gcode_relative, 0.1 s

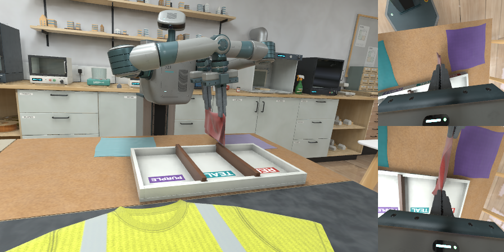R 603 -60 182, 3 16 -99, 28 95 17, 3. L 445 -8 183, 4 19 -98, 28 94 19, 2. Base. Camera 1292 -681 343, -81 55 -23, 55 83 6

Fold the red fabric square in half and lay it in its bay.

T1 G91 G1 X21.3 Y8.1 Z0.6 A1.9 B-0.4 C0.1 S5.0
T2 G91 G1 X23.2 Y8.2 Z0.1 A2.1 B-0.4 C0.1 S5.5
